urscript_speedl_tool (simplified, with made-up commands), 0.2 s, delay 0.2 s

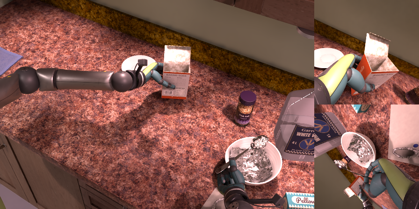R 233 884 625, -11 -20 97, 22 95 22, 0, tips 18 38 106, 20 52 108, 6 45 62, -10 43 56, -22 42 51. L 69 910 1010, 87 49 0, -3 5 -100, 51, tips 14 -7 124, 21 -72 125, 4 -72 125, -13 -72 122, -27 -73 109. Camera 1023, 1 72 69, 100 -1 0

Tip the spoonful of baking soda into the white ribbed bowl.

right: speedl(in_tool([0.000, 0.000, 0.000, 0.00, 0.00, 0.00]), a=5)
right: rq_move(255)
right: set_thumb([0.000, 0.000, 0.000])
right: set_index([0.000, 0.000, 0.000])
right: set_middle([0.000, 0.000, 0.000])
right: set_ring([0.000, 0.000, 0.000])
right: set_little([0.000, 0.000, 0.000])
left: speedl(in_tool([0.000, 0.000, 0.000, 0.01, 0.00, -0.02]), a=5)
left: rq_move(160)
left: set_thumb([0.000, 0.000, 0.000])
left: set_index([0.000, 0.000, 0.000])
left: set_middle([0.000, 0.000, 0.000])
left: set_ring([0.000, 0.000, 0.000])
left: set_little([0.000, 0.000, 0.000])
